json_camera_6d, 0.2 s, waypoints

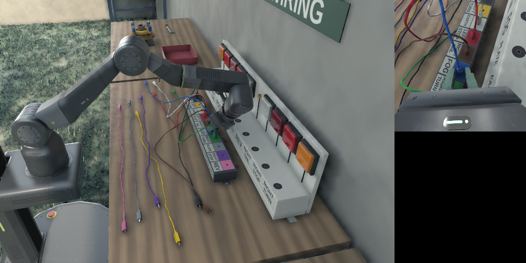R 63 -15 1197, -36 40 84, 79 -35 50, 24. Base. Camera 1520, 0 -82 -58
{"arm": {"position": [0.063, -0.015, 1.197], "rotation": [-0.495, -0.849, 0.185, 0.790, -0.351, 0.503], "gripper": 0.024}, "base": [0.000, 0.000, 0.000]}

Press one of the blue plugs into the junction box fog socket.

{"arm": {"position": [0.066, -0.021, 1.188], "rotation": [-0.503, -0.841, 0.199, 0.790, -0.354, 0.500], "gripper": 0.024}, "base": [0.000, 0.000, 0.000]}
